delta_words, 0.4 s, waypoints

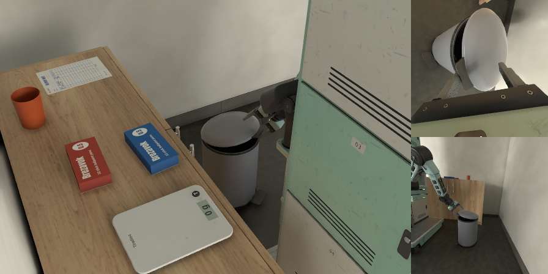R 174 1159 1491, -58 74 34, -64 -67 36, 84. Camera 1589, -1 63 78, 100 2 0

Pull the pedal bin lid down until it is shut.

R right 8 down 41 near 4 tipaway 2 tipleft 4 close 1
